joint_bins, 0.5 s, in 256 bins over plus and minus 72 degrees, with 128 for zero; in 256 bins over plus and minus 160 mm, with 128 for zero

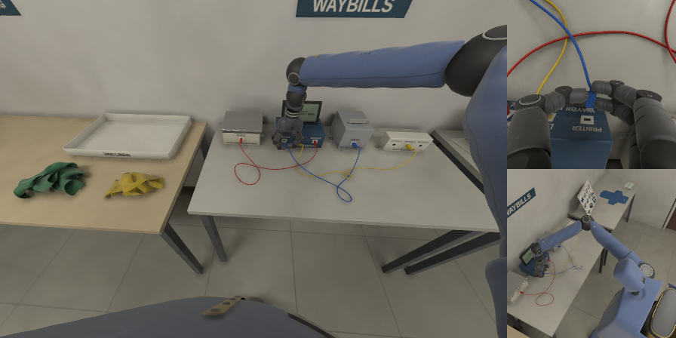R joints 101 15 -110 85 -72 13 57, 838 15 55, -1 3 -100, -22 97 3, 7, tips 0 -17 158, 15 9 160, -15 16 160. Torso joints 622. Base. Camera 135 15 637, 66 15 -73, 22 -97 0

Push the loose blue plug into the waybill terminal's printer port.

127 125 126 121 128 130 127 0 128 128 128 128 128 128 128 128 128 128 128 128 128
